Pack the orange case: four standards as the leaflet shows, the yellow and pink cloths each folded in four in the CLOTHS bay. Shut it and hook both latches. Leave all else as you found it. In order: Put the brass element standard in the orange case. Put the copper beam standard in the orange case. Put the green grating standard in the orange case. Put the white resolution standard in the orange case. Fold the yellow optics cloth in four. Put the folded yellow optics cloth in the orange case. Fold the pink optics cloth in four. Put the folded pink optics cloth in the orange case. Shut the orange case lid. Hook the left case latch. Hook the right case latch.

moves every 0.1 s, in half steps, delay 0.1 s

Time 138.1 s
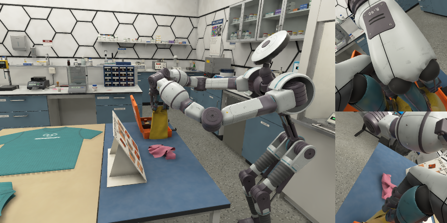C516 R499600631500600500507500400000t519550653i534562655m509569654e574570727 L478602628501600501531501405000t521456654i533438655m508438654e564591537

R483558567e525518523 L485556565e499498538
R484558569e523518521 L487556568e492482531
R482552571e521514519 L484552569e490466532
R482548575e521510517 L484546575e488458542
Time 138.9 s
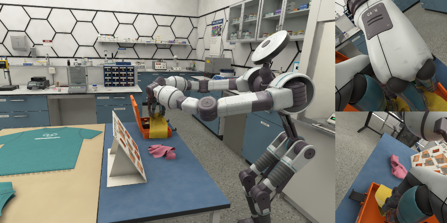C516 R491621661500600500507500400000t519550653i534562655m509569654e583576735 L471623657500600501531501405000t521456654i533438655m508438654e561581558

R485530563e507504507 L485528563e508458582
R488522546 L488520546e510470567
R492514529 L492512529e507480548
R498506512 L496504513
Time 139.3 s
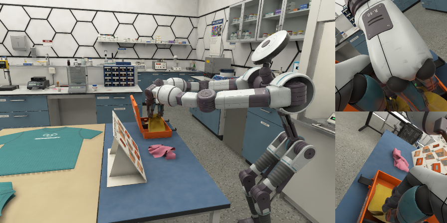C516 R488627673500600500507500400000t519550653i534562655m509569654e585577737 L468628669500600501531501405000t521456654i533438655m508438654e563571577

L499502504
hold
L500500500
hold
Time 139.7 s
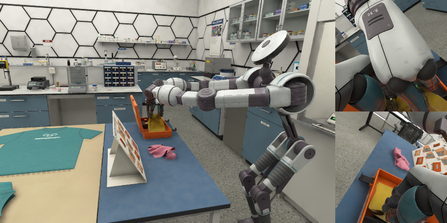C516 R488627674500600500507500400000t519550653i534562655m509569654e585578737 L467628670500600501531501405000t521456654i533438655m508438654e563571577

hold
hold
L500502498
hold
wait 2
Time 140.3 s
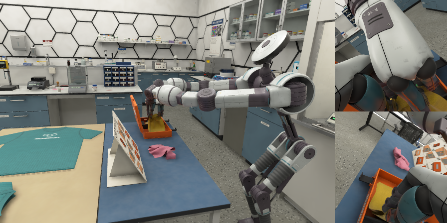C516 R488627674500600500507500400000t519550653i534562655m509569654e585578737 L467629670500600502531502405000t521456654i533438655m508438654e563571577

hold
R501508492 L501506492
R505516481 L504514483
R509528466 L508528469e488514447
R510534454 L511536460e485508434
